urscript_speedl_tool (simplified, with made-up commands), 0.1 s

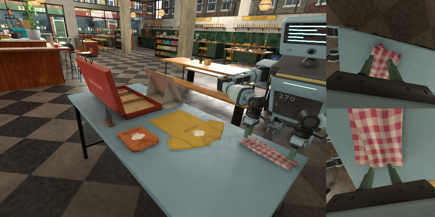R 533 544 867, -1 100 -1, -76 -1 -65, 39. L 670 542 679, 0 100 0, -76 -1 -65, 39. Base. Camera 588, 2 41 91, 100 -4 0

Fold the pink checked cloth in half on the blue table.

right: speedl(in_tool([-0.002, -0.015, 0.061, 0.00, 0.00, 0.00]), a=5)
right: rq_move(165)
left: speedl(in_tool([0.003, -0.012, 0.055, 0.00, 0.00, 0.00]), a=5)
left: rq_move(164)
set_base([0.000, 0.000, 0.00])
